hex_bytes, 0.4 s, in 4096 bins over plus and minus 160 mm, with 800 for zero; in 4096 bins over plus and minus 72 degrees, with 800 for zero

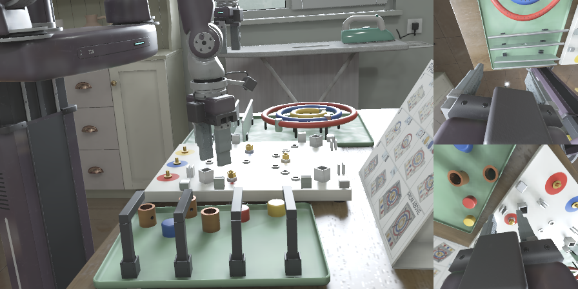R -23 286 903, 1 100 1, -62 0 79, 46. L 30 131 1506, 0 100 0, -41 0 -91, 94. Base. Camera 383, -2 28 96, 100 7 0

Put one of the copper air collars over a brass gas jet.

B5A75A9207FB80377F837800800800800800800000800800800
